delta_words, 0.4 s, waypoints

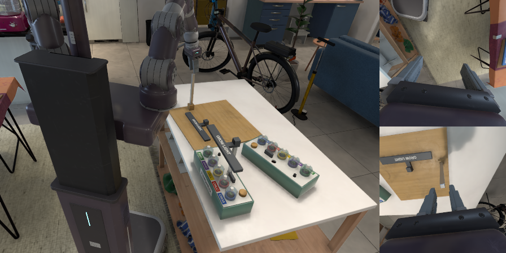R 57 545 1281, 15 98 8, -47 0 88, 33. L -657 509 1198, 0 100 0, -98 0 22, 94. Base. Camera 803, 4 58 81, 100 -6 0

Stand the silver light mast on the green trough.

R down 39 L right 0 tipaway 0
